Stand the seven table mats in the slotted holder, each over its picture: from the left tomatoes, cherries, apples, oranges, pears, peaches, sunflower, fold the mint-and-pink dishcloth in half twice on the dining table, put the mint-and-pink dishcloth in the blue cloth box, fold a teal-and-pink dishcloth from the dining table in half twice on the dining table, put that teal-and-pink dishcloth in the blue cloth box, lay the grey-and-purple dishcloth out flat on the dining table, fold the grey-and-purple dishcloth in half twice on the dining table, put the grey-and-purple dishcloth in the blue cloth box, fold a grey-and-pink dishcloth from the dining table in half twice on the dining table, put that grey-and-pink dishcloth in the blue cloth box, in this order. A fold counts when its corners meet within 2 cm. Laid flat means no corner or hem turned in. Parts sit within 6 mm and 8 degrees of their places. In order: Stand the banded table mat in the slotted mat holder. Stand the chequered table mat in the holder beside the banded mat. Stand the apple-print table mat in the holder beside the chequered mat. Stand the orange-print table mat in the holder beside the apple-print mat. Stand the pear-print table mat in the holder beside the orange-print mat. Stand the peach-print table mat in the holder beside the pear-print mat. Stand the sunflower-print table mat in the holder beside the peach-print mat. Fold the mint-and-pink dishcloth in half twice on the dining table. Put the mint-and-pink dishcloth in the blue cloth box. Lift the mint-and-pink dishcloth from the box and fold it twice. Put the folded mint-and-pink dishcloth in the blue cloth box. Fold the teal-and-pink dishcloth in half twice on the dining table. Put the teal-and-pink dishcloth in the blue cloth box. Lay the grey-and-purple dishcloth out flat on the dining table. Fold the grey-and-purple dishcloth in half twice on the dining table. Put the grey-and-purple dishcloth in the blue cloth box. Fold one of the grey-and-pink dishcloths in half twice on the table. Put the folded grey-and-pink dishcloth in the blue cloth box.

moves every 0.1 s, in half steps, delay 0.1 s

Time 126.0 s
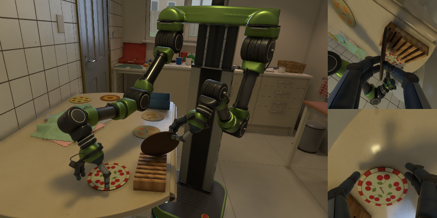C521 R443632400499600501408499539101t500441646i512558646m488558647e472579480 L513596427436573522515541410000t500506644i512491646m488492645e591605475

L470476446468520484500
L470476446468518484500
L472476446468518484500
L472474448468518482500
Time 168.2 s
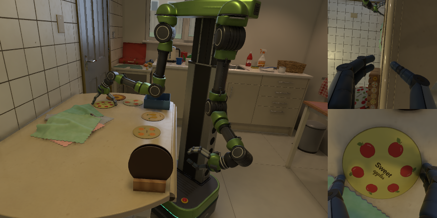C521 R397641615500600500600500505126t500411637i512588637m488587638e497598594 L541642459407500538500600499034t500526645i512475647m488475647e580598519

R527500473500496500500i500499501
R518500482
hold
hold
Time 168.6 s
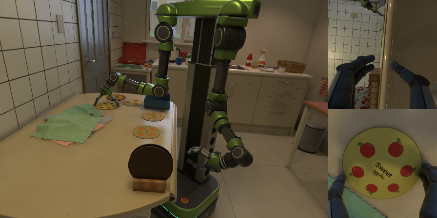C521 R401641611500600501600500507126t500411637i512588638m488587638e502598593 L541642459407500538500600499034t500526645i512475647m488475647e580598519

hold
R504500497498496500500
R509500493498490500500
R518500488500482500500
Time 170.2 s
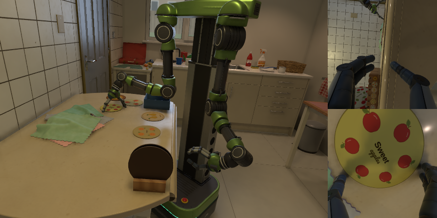C521 R421641594500600501568499573126t500411636i512588638m488588638e516598590 L541642459407500538500600499034t500526645i512475647m488475647e580598519

R545500463498456500500
R547500461500456498500m500501500
R549500460498456498500
R553500458500458500500
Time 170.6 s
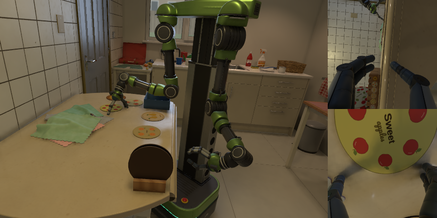C521 R428641588500600501549499587126t500410636i512589637m488589637e521597590 L541642459407500538500600499034t500526645i512475647m488475647e580598519

R554500456498458500500t500501500
R556500454500458500500
R554498452500460500500
R552500450500462498500
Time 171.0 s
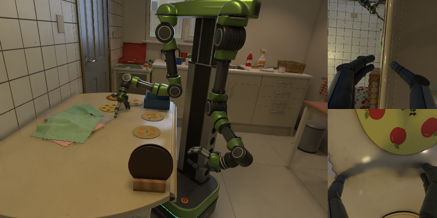C521 R439641579499600501523499597126t500411636i512589637m488589638e528595591 L541642459407500538500600499034t500526645i512475647m488475647e580598519

R549500447498468498500
R541500449498474498500
R527500459498484500500
R515500478
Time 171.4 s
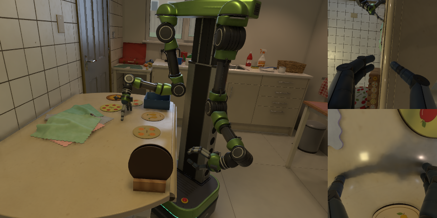C521 R444641571500600501510499600126t500411636i512589637m488589638e532594595 L541642459407500538500600499034t500526645i512475647m488475647e580598519

hold
hold
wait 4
R498502502
hold
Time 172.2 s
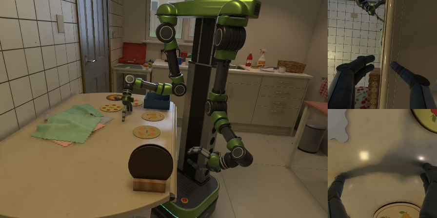C521 R445641570500600500509500600126t500411636i512589637m488589638e532594595 L541642459407500538500600499034t500526645i512475647m488475647e580598519

hold
hold
R500498502t500502502i500496503m500494504
R500494502t500510507i500488508m500486508
R500488502i500488508m500486509
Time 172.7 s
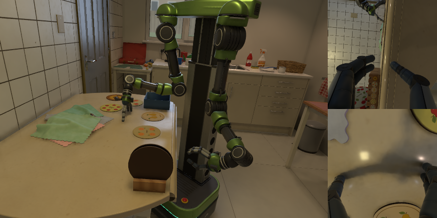C521 R445641570500600501509500600126t500411637i512587638m488587639e532594595 L541642459407500538500600499034t500526645i512475647m488475647e580598519

R502484500t500512508i500487507m500486507
R502482500t500512505i500486504m500486504
R500478502t500513503i500487502m500486502
R495474507t500512501i500488501m500488500
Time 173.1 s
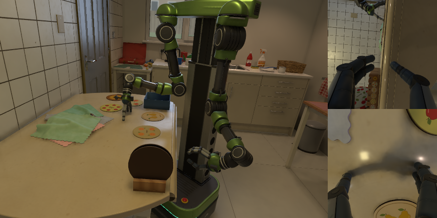C521 R445638570500600501509499600126t500425645i512571646m488570647e532594595 L541642459407500538500600499034t500526645i512475647m488475647e580598519

R486474514500504500500t500512500i500489500m500490500
R468480530500510500500t500507500i500495500m500496500
R450486548500518500500t500504500i500496500m500497500
R436492561500522500500t500505501i500495501m500495501
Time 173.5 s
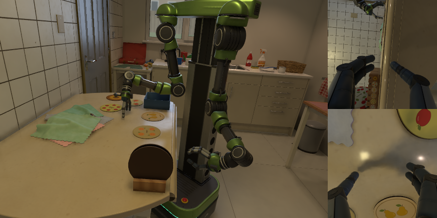C521 R440634575500600500514500599104t500439646i512560647m488560647e527595593 L541642459407500538500600499034t500526645i512475647m488475647e580598519

R433496566500522500500t500519501i500485501m500485501
R433498568502522500500t500504500i500497500m500497500
R433498568502522500500t500496499i500504499m500504499
R433498568502524500500
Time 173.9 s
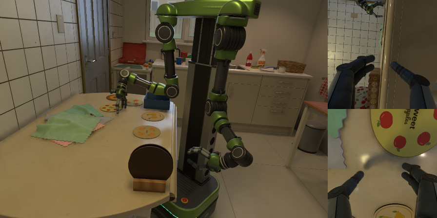C521 R430634584500600500525500597086t500448647i512552647m488551647e516597591 L541642459407500538500600499034t500526645i512475647m488475647e580598519

R431498568500524500500
R431498568500524500500
R431498568502522500500
R433498566502522500500
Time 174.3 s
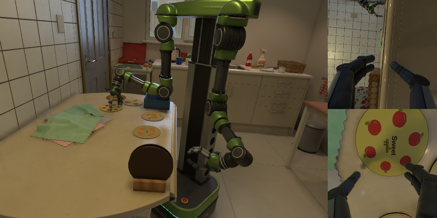C521 R418634596501600500539500592100t500441646i512558646m488558647e504598592 L541642459407500538500600499034t500526645i512475647m488475647e580598519

R433498566502522500500
R433498566500524500500
R433498566500524502500
R438498561502522502500
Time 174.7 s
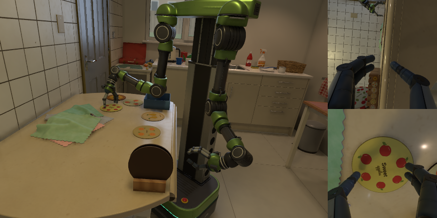C521 R405634609501600500553499585100t500441646i512558646m488558647e493598596 L541642459407500538500600499034t500526645i512475647m488475647e580598519

R447498554502518502500
R461498542502514500500
R474498529
R488498515500506500500
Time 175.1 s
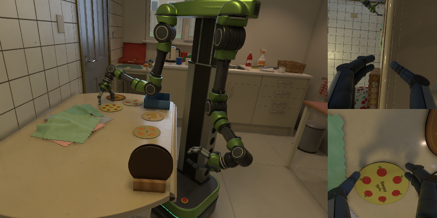C521 R398634616501600501560499580100t500441646i512558646m488558647e485597600 L541642459407500538500600499034t500526645i512475647m488475647e580598519

R495498505
hold
hold
hold
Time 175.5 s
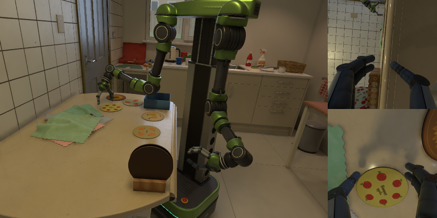C521 R396633618501600501561499579100t500441646i512558646m488558647e485596600 L541642459407500538500600499034t500526645i512475647m488475647e580598519

hold
hold
R504498500
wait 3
R502502500
R502506498
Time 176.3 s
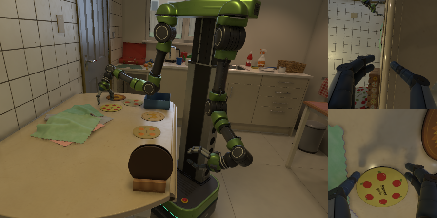C521 R397633618501600501561499579100t500441646i512558646m488558647e485597600 L541642459407500538500600499034t500526645i512475647m488475647e580598519

R504516498
R504522498502498500500
R506522499
R504518498
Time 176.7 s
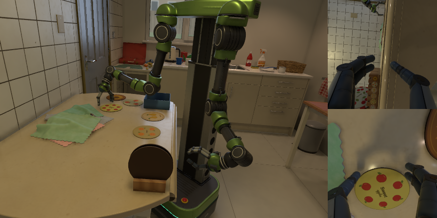C521 R397637617501600501561498580100t500441646i512558646m488558647e486597599 L541642459407500538500600499034t500526645i512475647m488475647e580598519

R506512497
R511510491
R523504479
R535502464500496500500
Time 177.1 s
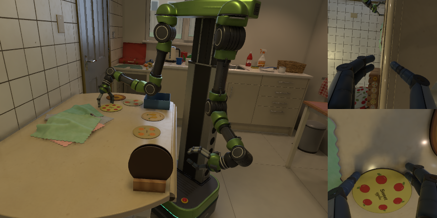C521 R398639616501600501561499580101t500440646i512558646m488558647e488597598 L541642459407500538500600499034t500526645i512475647m488475647e580598519

R546502451500494500500
R551502444500492500500
R553502442500492500500
R553502442
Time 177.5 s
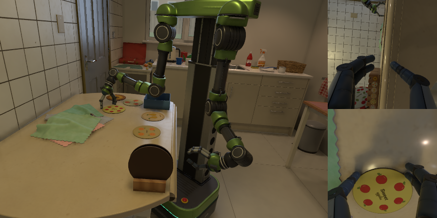C521 R406639607500600501558499582101t500440646i512558646m488558646e497598595 L541642459407500538500600499034t500526645i512475647m488475647e580598519

R554502440500492498500
R554502440500492498500t500501500
R554502440500492498500
R553502442500492498500
